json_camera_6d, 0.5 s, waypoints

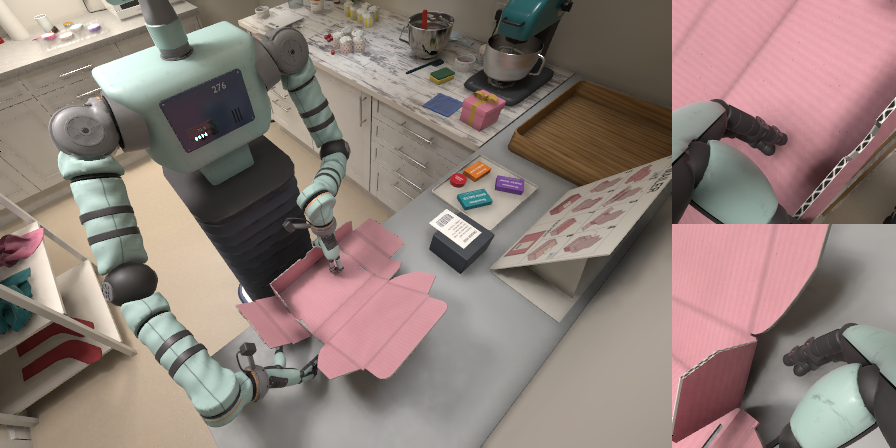R -86 287 713, 18 -34 92, 86 50 1, 81, tips 11 -11 103, 18 88 105, 4 90 106. L -32 92 870, -19 34 92, -59 -79 17, 79, tips 13 6 104, 18 -85 106, 3 -86 105. Base. Camera 1676, -7 -60 -79
{"right": {"position": [-0.086, 0.287, 0.713], "rotation": [0.467, -0.797, -0.383, 0.865, 0.502, 0.011], "gripper": 0.081, "thumb": [0.011, -0.011, 0.103], "index": [0.018, 0.088, 0.105], "middle": [0.004, 0.090, 0.106]}, "left": {"position": [-0.032, 0.092, 0.870], "rotation": [-0.786, 0.508, -0.353, -0.589, -0.789, 0.174], "gripper": 0.079, "thumb": [0.013, 0.006, 0.104], "index": [0.018, -0.085, 0.106], "middle": [0.003, -0.086, 0.105]}, "base": [0.000, 0.000, 0.000]}

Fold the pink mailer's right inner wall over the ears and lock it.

{"right": {"position": [-0.074, 0.247, 0.724], "rotation": [0.348, -0.857, -0.381, 0.936, 0.341, 0.087], "gripper": 0.081, "thumb": [0.014, -0.010, 0.104], "index": [0.018, 0.088, 0.104], "middle": [0.004, 0.090, 0.106]}, "left": {"position": [-0.033, 0.096, 0.879], "rotation": [-0.785, 0.502, -0.362, -0.580, -0.802, 0.143], "gripper": 0.076, "thumb": [0.013, 0.003, 0.104], "index": [0.018, -0.086, 0.105], "middle": [0.004, -0.086, 0.106]}, "base": [0.000, 0.000, 0.000]}
